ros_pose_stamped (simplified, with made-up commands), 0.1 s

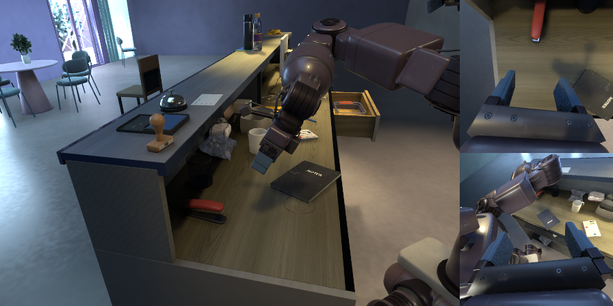R 381 -86 530, 5 92 -38, 100 -8 -5, 94. L 316 588 204, 27 35 -90, 64 -76 -11, 70. Camera -241 932 550, 82 -37 -44, -43 -90 -4
right_pose: {position: {x: 0.3815, y: -0.0861, z: 0.5303}, orientation: {x: -0.620, y: -0.555, z: -0.392, w: 0.393}}
right_gripper: {position: 0.0940}
left_pose: {position: {x: 0.3161, y: 0.5881, z: 0.2037}, orientation: {x: -0.918, y: -0.325, z: -0.189, w: 0.126}}
left_gripper: {position: 0.0700}

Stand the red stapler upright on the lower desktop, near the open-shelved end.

right_pose: {position: {x: 0.3815, y: -0.0855, z: 0.5303}, orientation: {x: -0.620, y: -0.555, z: -0.391, w: 0.393}}
left_pose: {position: {x: 0.3287, y: 0.6109, z: 0.1517}, orientation: {x: -0.919, y: -0.323, z: -0.205, w: 0.098}}
